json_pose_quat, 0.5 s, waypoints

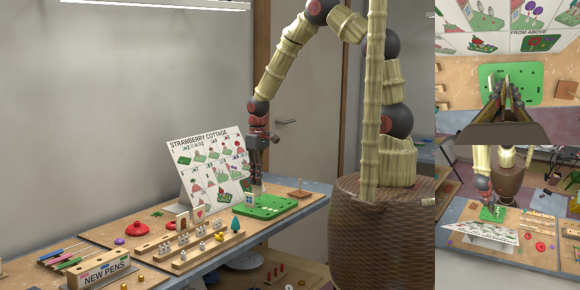R 519 89 120, 0 1 -100, 20 -98 -1, 6. Base. Camera -771 1320 645, 76 -61 -21, -63 -78 -1
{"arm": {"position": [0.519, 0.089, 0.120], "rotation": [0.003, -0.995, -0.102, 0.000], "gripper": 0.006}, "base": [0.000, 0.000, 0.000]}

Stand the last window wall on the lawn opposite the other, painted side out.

{"arm": {"position": [0.519, 0.086, 0.098], "rotation": [0.002, -0.994, -0.106, -0.004], "gripper": 0.000}}
